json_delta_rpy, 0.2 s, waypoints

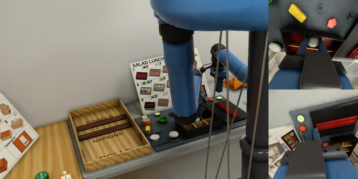R 519 -201 950, 0 0 -100, -100 1 0, 7. L 399 8 904, 0 0 -100, 1 -100 0, 40. Base. Camera -873 639 1762, 87 -23 -43, -31 -94 -12

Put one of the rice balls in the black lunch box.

{"right": {"position": {"x": -0.1, "y": -0.1, "z": 0.0}, "grip": 0.09}, "left": {"position": {"x": 0.4, "y": 0.0, "z": 0.1}, "rotation": {"roll": -0.1, "pitch": 0.1, "yaw": 0.0}, "grip": 0.59}}
